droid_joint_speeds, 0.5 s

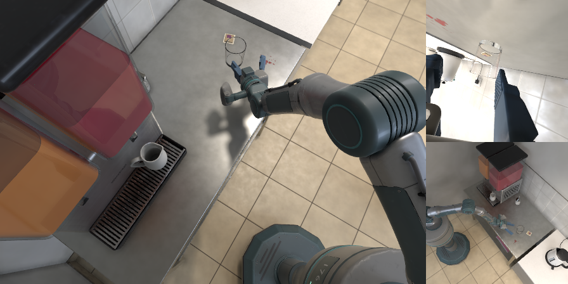R joints 34 67 85 7 -38 -4, 709 -476 87, 71 -57 -41, 62 78 0, 90. Torso joints 364. Camera 466 51 842, 19 -29 -94, -85 -53 -1

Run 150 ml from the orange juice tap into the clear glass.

[0.02, 0.30, -0.65, 0.04, 0.34, -0.07, 0.00, 0.000]
